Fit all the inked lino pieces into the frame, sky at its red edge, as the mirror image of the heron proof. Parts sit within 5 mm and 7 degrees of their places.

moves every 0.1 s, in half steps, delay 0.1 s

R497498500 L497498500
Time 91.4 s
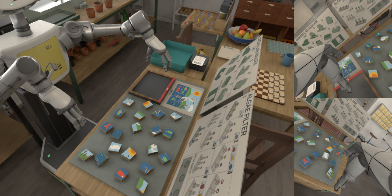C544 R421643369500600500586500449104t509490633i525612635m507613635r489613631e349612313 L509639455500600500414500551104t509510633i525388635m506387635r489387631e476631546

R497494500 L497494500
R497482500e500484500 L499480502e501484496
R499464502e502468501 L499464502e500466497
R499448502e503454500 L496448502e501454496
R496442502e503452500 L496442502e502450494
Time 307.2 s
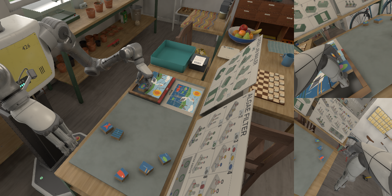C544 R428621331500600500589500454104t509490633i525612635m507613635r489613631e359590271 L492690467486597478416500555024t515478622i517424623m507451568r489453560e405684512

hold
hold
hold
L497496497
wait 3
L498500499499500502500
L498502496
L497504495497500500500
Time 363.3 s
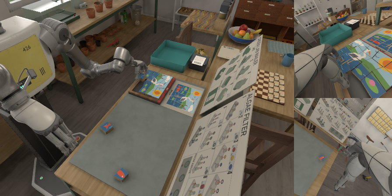C544 R428621331500600500589500454104t509490633i525612635m507613635r489613631e360591271 L491688491521597485443499418029t514481623i517420624m507451568r488453560e399688511

L498504509t501487498
L499504502t501487498
Lt501487498
Lt501487498
Lt501487498
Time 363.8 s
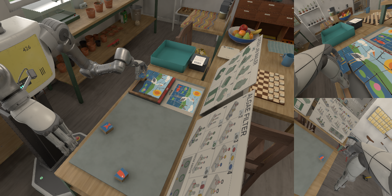C544 R428621331500600500589500454104t509490633i525612635m507613635r489613631e360591271 L491690493521597486445500416029t514481623i517420624m507451568r488453560e398688511

Lt501487498
Lt501487498
Lt501487497
Lt501487497
Lt501487498
L497498500t501488498
L496498499t501488498
Lt501487498
Lt501487498
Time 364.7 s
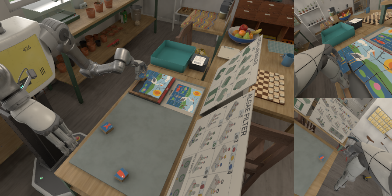C544 R428621331500600500589500454104t509490633i525612635m507613635r489613631e360591271 L490690493521597486445500416029t515481623i517420624m507451568r488453560e398688511

Lt501487498
Lt501487498
L498502499503496500500t501487498
L498506496506494500500t501487498
L498510496507496498500t501487498
L498510499t501487498
L497512500t501487498
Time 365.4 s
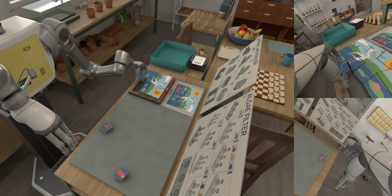C544 R428621331500600500589500454104t509490633i525612635m507613635r489613631e360591271 L491692492522597490447504415029t514481623i517420624m507451568r488453560e397688510

L500510500t501487498
L503508500503500497500t501487498
L507506501505500497500t501487497
L506506500507500495500t501487497
L503504497513500490500t501487498
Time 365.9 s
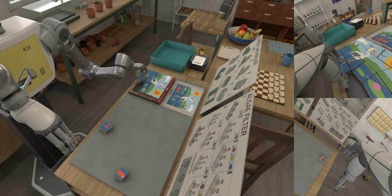C544 R428621331500600500589500454104t509490633i525612635m507613635r489613631e360591271 L492694492524597493447507415029t515481623i517420624m507451568r488453560e396688510

L497508495520500488500t501488498
L494508495526500485500t501488498e489498509
L492508494524500487500t501487498e491496511
Lt501487498
L498502499503500497500t501487498
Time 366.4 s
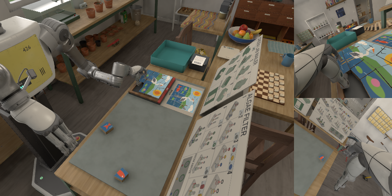C544 R428621331500600500589500454104t509490633i525612635m507613635r489613631e360591271 L492696491534593511449528418029t515481623i517420624m507451568r488453560e394688512

Lt501487498
Lt501487498
L499498502500500500500t500492498i501508498
Lt500498500i500502500
Lt500500501i500499500
L500498503t500501501
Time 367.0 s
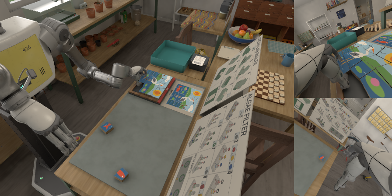C544 R428621331500600500589500454104t509490633i525612635m507613635r489613631e360591271 L492696492534593511450528418030t514482623i516419624m507451568r488453560e393688512

L500496503t500501502i500499500
L500492503
L499484502t499504505i500497502
L499474502t499504503i500496502
L497470500t500502502i500495503m500501505r500502504
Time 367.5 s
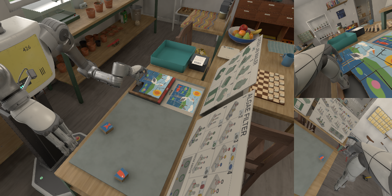C544 R428621331500600500589500454104t509490633i525612635m507613635r489613631e360591271 L492693492534593511450528418036t513486628i516416625m507451568r488453560e395688512

L498474493500504500500t500499499i500497502m500501506r501503507
L496484483500510500500m500500506r501502508
L495492469499520502500m500500507r500501506
L492496457497528500500r500500504e494494516
L490498447497534500500m500501505r500501503e494492519
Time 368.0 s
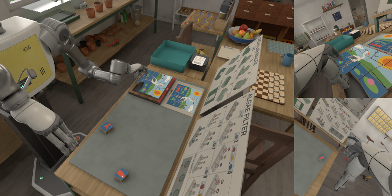C544 R428621331500600500589500454104t509490633i525612635m507613635r489613631e360591271 L491690486535594506439527425036t513485627i516413627m507452578r489456569e395687513

L489498438496538502500t500501500e496490517
L491498437497540503500e499490517
L491498437497540503500e501490517
L491500437496540502500e504490517
L491500437496540502500e509488518
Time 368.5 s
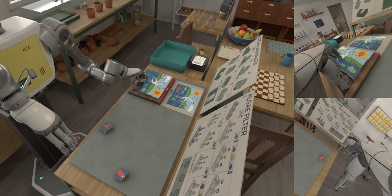C544 R428621331500600500589500454104t509490633i525612635m507613635r489613631e360591271 L489690469532594492417524450036t513485627i516413627m507453580r489457571e395685518

L491498437496540502500e514488517
L492498435497540503500e518488516
L492498435497540503500e524486515
L492498435496540505500
L492498435496540505500
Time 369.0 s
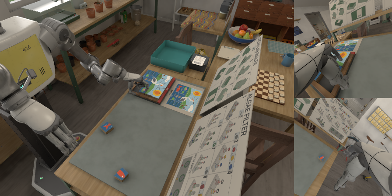C544 R428621331500600500589500454104t509490633i525612635m507613635r489613631e360591271 L487690453526595482405522478036t513485627i516413627m507453580r489457571e398682521

L492496435497540503500
L493496437497540503500
L492498435497540503500
L493498434499540504500e553478506
L493498434499540504500e557476504
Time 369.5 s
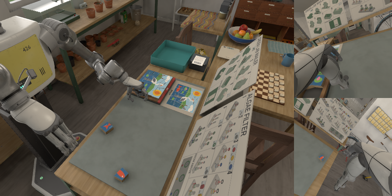C544 R428621331500600500589500454104t509490633i525612635m507613635r489613631e360591271 L485690434513595473403518516036t513485627i516413627m507453580r489457571e410677523

L495498435499540504500e558476500
L492498435499540504500e558478494
L493496434499540504500e562478489
L493496434500540503500e565476485
L493498434500540503500e567476480
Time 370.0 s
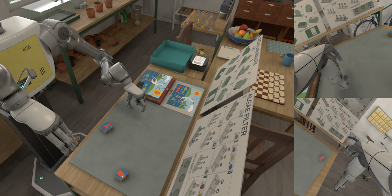C544 R428621331500600500589500454104t509490633i525612635m507613635r489613631e360591271 L483690417500596472414515548036t513485627i516413627m507453580r489457571e425672521

L493496434500540503500e568474476
L495496432500538503500e567472470
L493496431500538503500e568470463
L495498432500540503500e568470460
L493496431502540504500e567472455
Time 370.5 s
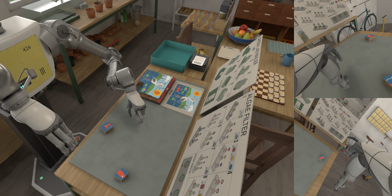C544 R428621331500600500589500454104t509490633i525612635m507613635r489613631e360591271 L480690400488596475435512575036t513485627i516413627m507453580r489457571e442665513

L493496431502540504500
L493496431500540503500
L493496431502540501500
L493496431502540501500
L492496433503538503500
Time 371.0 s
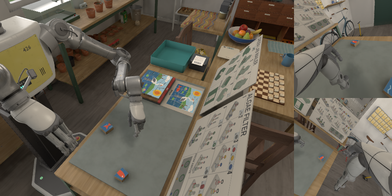C544 R428621331500600500589500454104t509490633i525612635m507613635r489613631e360591271 L479690384479596482462509592036t513485627i516413627m507453580r489457571e455659502

L490496431503538503500
L492496430502538501500
L490496431502540501500
L492496433503540500500
L492496433503538500500
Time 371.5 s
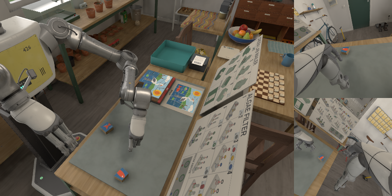C544 R428621331500600500589500454104t509490633i525612635m507613635r489613631e360591271 L476690365473596495500505600036t513485627i516413627m507453580r489457571e468649477

L489502433503538500500
L489506433503538500500
L490510434504538498500
L492510433503538497500
L490510431503538497500
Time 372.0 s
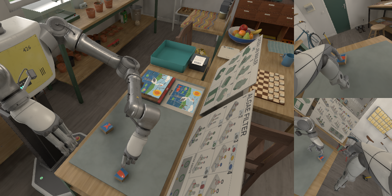C544 R428621330500600500589500454104t509490633i525612635m507613635r489613631e360591271 L474692347473596507534502594036t513485627i516413627m507453580r489457571e470643449

L489506436503536497500
L490502447501532498500
L491498461501524498500
L494496476501516498500
L496496489501510498500
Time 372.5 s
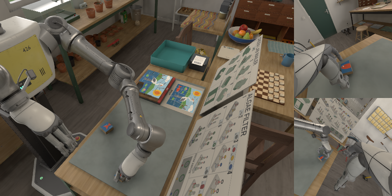C544 R427621330500600500589500454104t509490633i525612635m507613635r489613631e360591271 L472693335477596515556501583036t513485627i516413627m507453580r489457571e465637427

L498498499
hold
hold
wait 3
L499498504
hold
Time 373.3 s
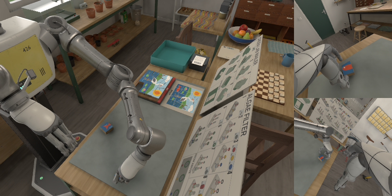C544 R428621330500600500589500454104t509490633i525612635m507613635r489613631e360591271 L472693334478596516558500581036t513485627i516413627m507453580r489457571e464635422

L499496504
L499496504
Lt500499499i500501499
L493504505t500498499i500502500
L488510508t500494499i500506499m500500499r500499499
L484516510498498499500t500499498i500502498m499500500r500499500
